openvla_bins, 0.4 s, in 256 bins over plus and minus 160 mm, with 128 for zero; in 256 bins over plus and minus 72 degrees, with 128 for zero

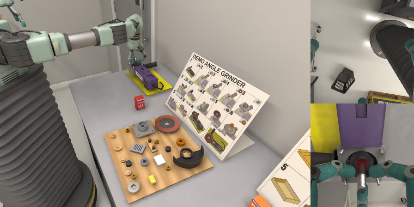R -122 -262 1267, -3 77 63, -100 -4 0, 24, tips 0 -20 133, 17 10 133, -18 10 133. L -786 -441 1108, 0 79 61, 95 19 -25, 142, tips 0 82 147, 71 -41 147, -71 -41 147. Base. Camera 663, 0 -79 -61

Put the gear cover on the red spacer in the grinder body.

131 113 84 127 128 128 85 128 118 128 136 133 128 120 133 128 128 128 128 128 128 128 255 128 128 128 128 128 128 128 128 128 128 128 128
